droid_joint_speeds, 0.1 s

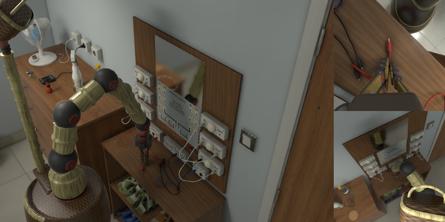R joints -9 16 46 94 0 23 145, 512 73 27, 0 0 -100, -69 72 0, 2. Torso joints 236. Base. Camera -300 -1181 1513, 49 63 -60, 79 -62 0

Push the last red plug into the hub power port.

[0.00, 0.00, 0.00, 0.00, 0.00, 0.00, 0.00, 1.00, 0.000, 0.000, 0.000, 0.00]
